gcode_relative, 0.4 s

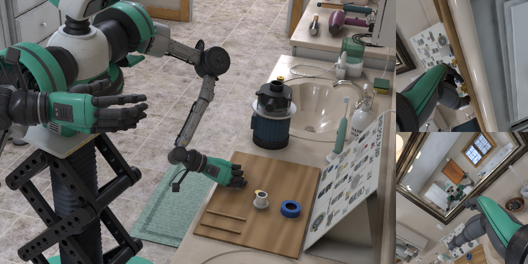R 426 -334 585, 31 95 -4, 95 -31 6, 96, tips 15 -12 123, 21 106 124, 4 106 125, -13 107 122, -28 104 102. L 419 270 19, 31 85 -44, -94 34 0, 24, tips 15 -20 124, 15 -73 125, 6 -44 74, -10 -40 66, -21 -39 59. Base. Camera 1015 -1106 1077, -41 75 -51, 87 50 4

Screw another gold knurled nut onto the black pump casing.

T2 G91 G1 X0.0 Y0.0 Z0.0 A0.0 B0.0 C0.0 S15.6
T2 M100 (thumb) 0.4 -5.2 -0.2
T2 M100 (index) -0.2 5.0 0.5
